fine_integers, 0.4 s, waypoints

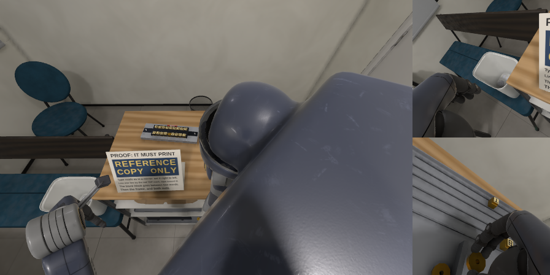R 129 -604 69, 0 0 -100, 41 -91 0, 21, tips 15 28 124, 24 63 126, 6 64 125, -10 41 58, -22 41 52. L 429 3 230, 0 0 -100, -100 0 0, 96, tips 15 12 123, 21 -106 124, 4 -106 125, -13 -107 122, -28 -104 102. Base. Head -62 54. Camera 66 -66 771, 27 -52 -81, -88 -47 0
12934,-60401,6851,30671,6579,-29,2080,1469,2758,12448,2377,6301,12586,641,6375,12532,-1036,4140,5766,-2177,4101,5220,42910,347,22961,22216,-22211,-49,9600,1502,1198,12309,2112,-10566,12424,401,-10620,12530,-1256,-10690,12154,-2816,-10436,10223,0,0,0,-10832,9431

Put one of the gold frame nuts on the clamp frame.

28763,-56264,7567,30752,6364,56,578,1517,3589,12262,2346,5932,12475,626,6055,12404,-1054,4159,5752,-2128,4053,5252,42927,349,22961,22206,-22202,-54,9600,1502,1197,12309,2112,-10565,12424,401,-10619,12530,-1256,-10690,12154,-2816,-10435,10223,18,5,3,-10812,9423
